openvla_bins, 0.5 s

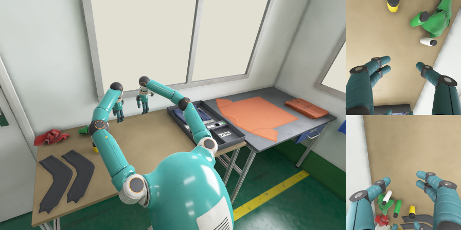R -226 -41 1328, -19 74 65, 59 61 -53, 55, tips 0 -36 145, 12 36 147, -12 35 147. L -373 14 1229, -19 73 65, -59 -61 52, 55, tips 0 37 145, 12 -35 147, -12 -35 146. Base. Camera 1727, 8 -83 -55

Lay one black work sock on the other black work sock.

128 128 128 128 128 128 111 128 128 128 128 128 128 128 128 128 128 128 128 128 128 128 112 128 128 128 128 128 128 128 128 128 159 186 166
